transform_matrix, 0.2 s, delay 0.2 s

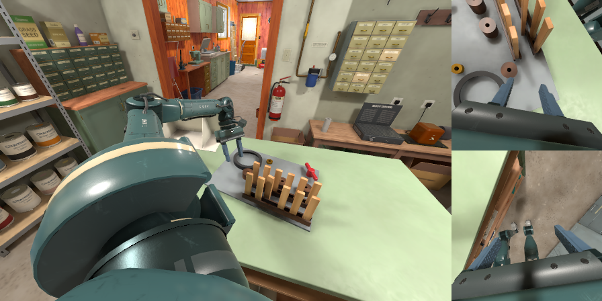R 379 -171 1079, 0 0 -100, 0 -100 0, 110. L 351 544 972, 2 -44 -90, -100 -4 0, 53. Base. Head 63 35. Camera 69 78 1388, 37 72 -58, 89 -46 0
right matrix: 1.000 0.000 0.000 0.379 0.000 -1.000 0.000 -0.171 0.000 0.000 -1.000 1.079; gripper: 0.110
left matrix: 0.037 -0.999 0.019 0.351 -0.899 -0.042 -0.435 0.544 0.436 -0.001 -0.900 0.972; gripper: 0.053
base: 0.000 0.000 0.000
head: 1.095 0.618

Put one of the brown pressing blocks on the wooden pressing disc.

left matrix: 0.036 -0.999 0.019 0.396 -0.899 -0.041 -0.435 0.513 0.436 -0.001 -0.900 0.924; gripper: 0.071
